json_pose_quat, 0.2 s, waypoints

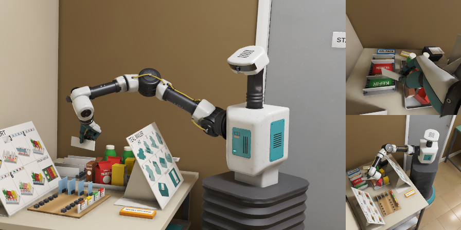R 352 -661 1044, 9 -46 -88, -99 -17 -1, 0, tips 16 41 124, 23 55 125, 7 55 125, -10 42 56, -22 42 51. Base. Camera 1519 1048 1470, -70 -70 -14, -71 70 5
{"arm": {"position": [0.352, -0.661, 1.044], "rotation": [0.152, 0.741, -0.627, 0.186], "gripper": 0.000, "thumb": [0.016, 0.041, 0.124], "index": [0.023, 0.055, 0.125], "middle": [0.007, 0.055, 0.125], "ring": [-0.010, 0.042, 0.056], "little": [-0.022, 0.042, 0.051]}, "base": [0.000, 0.000, 0.000]}

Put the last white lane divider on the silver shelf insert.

{"arm": {"position": [0.350, -0.665, 1.042], "rotation": [0.151, 0.741, -0.628, 0.186], "thumb": [0.017, 0.063, 0.115], "index": [0.021, 0.044, 0.121], "middle": [0.006, 0.044, 0.119], "ring": [-0.010, 0.042, 0.057], "little": [-0.021, 0.041, 0.051]}, "base": [0.001, 0.000, 0.000]}
